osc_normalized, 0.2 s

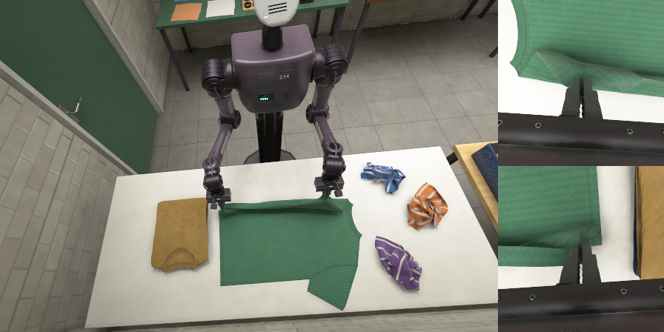R 441 -292 893, 24 0 -97, -1 -100 0, 3. L 466 196 976, 24 1 -97, -1 -100 -1, 3. Base. Camera 805 -90 2014, -45 -4 -89, 7 99 -9

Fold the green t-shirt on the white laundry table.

[-0.008, 0.000, 0.004, -0.004, 0.003, 0.000, 0.98, -0.007, 0.002, 0.004, 0.000, 0.000, 0.000, 1.00, 0.000, 0.000, 0.000]
